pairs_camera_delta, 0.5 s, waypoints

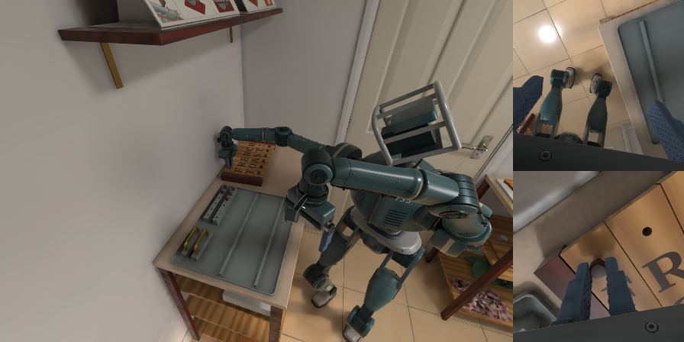R -158 -34 1351, 1 79 61, 60 -49 64, 16. L 127 158 608, 1 80 61, -61 -47 63, 110. Base. Camera 854, -1 -80 -60

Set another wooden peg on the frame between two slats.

R: position x=-1 y=+2 z=+2 grip=+15 | L: position x=-1 y=+0 z=+0 rotation rx=+0.0 ry=+0.0 rz=+0.0 | base forward=+0 left=+0 turn_left=+0.0
